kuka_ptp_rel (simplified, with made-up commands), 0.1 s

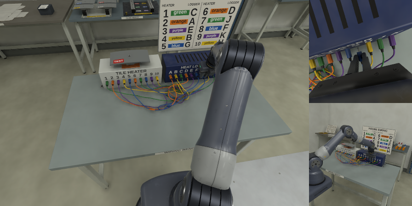R joints 26 55 56 11 52 -31, 663 -239 64, 34 0 -94, 0 -100 0, 13. Torso joints 447. Base. Head -9 50. Camera 17 160 648, 63 -11 -77, -15 -99 1

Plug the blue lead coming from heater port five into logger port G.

PTP_REL {A1 -0.05, A2 0.16, A3 -0.36, A4 -0.06, A5 0.20, A6 0.10}
GRIP(0.4)
